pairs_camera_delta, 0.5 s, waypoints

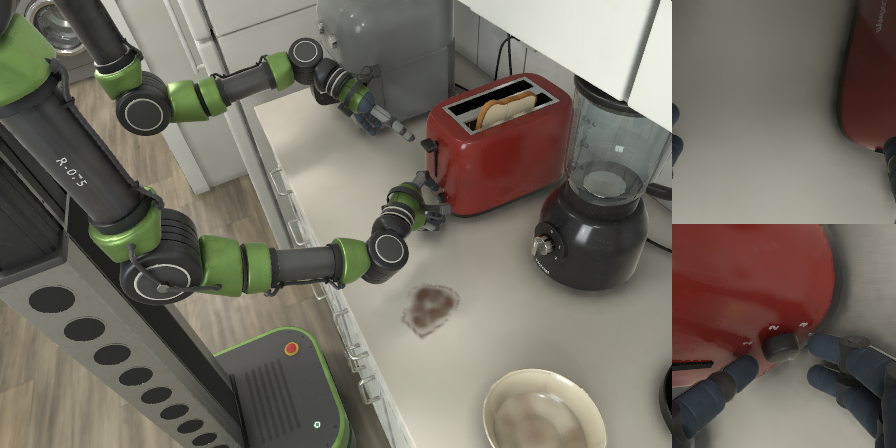R 200 -49 947, 60 -16 79, 11 99 11, 31, tips 0 -25 145, 12 24 146, -12 22 146. L 121 -208 1046, 68 51 52, 42 30 -86, 126, tips 0 75 145, 12 -74 147, -12 -74 147. Camera 1623, -17 -67 -72

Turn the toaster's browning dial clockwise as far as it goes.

R: position x=+0 y=+2 z=+1 rotation rx=-9.4 ry=+6.0 rz=-1.7 grip=+4 thumb thumb_x=+0 thumb_y=-3 thumb_z=+1 index index_x=+0 index_y=+0 index_z=+0 middle middle_x=+0 middle_y=+1 middle_z=+0 | L: position x=+0 y=+0 z=+0
